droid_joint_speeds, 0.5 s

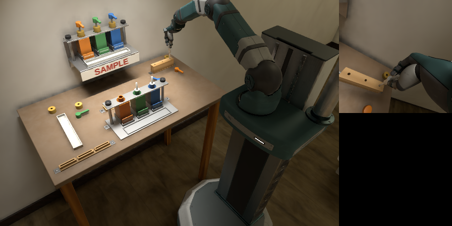R joints 105 64 58 21 0, -121 -734 983, 0 0 -100, -26 -97 0, 15, tips 15 32 125, 21 61 126, 4 62 125. Torso joints 751. Base. Camera 738 371 1720, -46 -58 -67, -79 61 2

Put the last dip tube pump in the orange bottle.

[0.00, 0.00, 0.00, 0.00, 0.00, 1.00, 0.000, 0.014, 0.000, 0.000, -0.014, 0.000, 0.000, -0.014, 0.000, 0.000, 0.000, 0.000, 0.000]
